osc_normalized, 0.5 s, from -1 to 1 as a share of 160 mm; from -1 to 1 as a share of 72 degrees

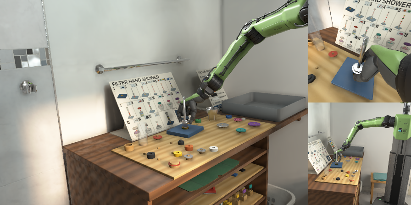R 358 -608 67, 34 20 -92, 51 -86 0, 25, tips 15 19 124, 15 74 125, 6 44 74, -10 41 66. Base. Camera 914 514 427, -33 -92 -21, -93 35 -6

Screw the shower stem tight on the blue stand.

[0.000, 0.000, 0.000, 0.000, 0.000, -0.007, 0.87, 0.016, 0.170, -0.049, 0.025, -0.157, -0.050, 0.000, 0.000, -0.026, 0.000, -0.004, -0.022, 0.000, 0.000, 0.000]
